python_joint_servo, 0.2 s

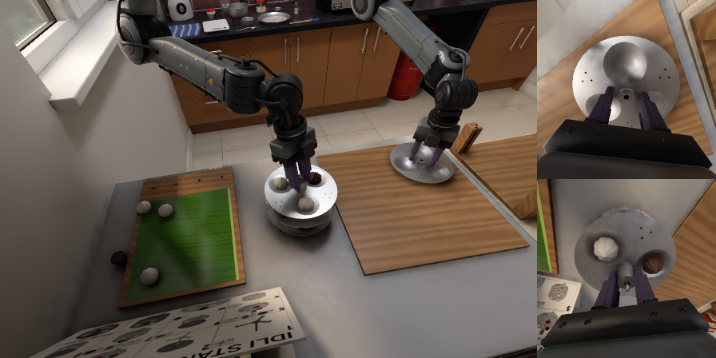R joints 4 14 -45 93 -27 -71 43, 359 -14 129, 21 12 -97, -51 86 0, 28. L joints -16 7 21 83 -32 -68 -35, 285 392 34, 0 0 -100, 72 70 1, 45. Torso joints 719. Base. Camera 755 -148 587, -67 10 -74, 20 98 -5
right.servo_j([0.070, 0.236, -0.781, 1.630, -0.479, -1.240, 0.749])
right.gripper.move(0.028)
left.servo_j([-0.273, 0.116, 0.373, 1.457, -0.555, -1.182, -0.615])
left.gripper.move(0.045)
torso.move(0.719)
base.move(0.000, 0.000, 0.000)

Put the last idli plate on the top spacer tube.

right.servo_j([0.069, 0.238, -0.779, 1.632, -0.479, -1.240, 0.749])
right.gripper.move(0.038)
left.servo_j([-0.275, 0.116, 0.374, 1.459, -0.555, -1.181, -0.615])
left.gripper.move(0.016)
